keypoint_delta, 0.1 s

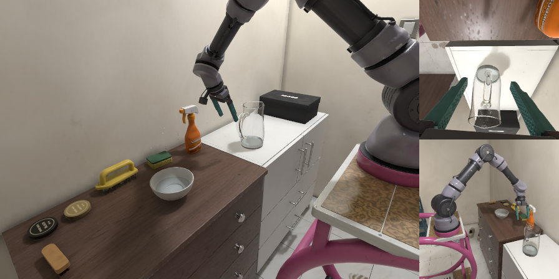R 64 364 939, 33 90 29, -66 0 75, 80. Camera 1367, -2 45 89, 100 4 0

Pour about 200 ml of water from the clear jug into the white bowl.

R498482497494504495494504495
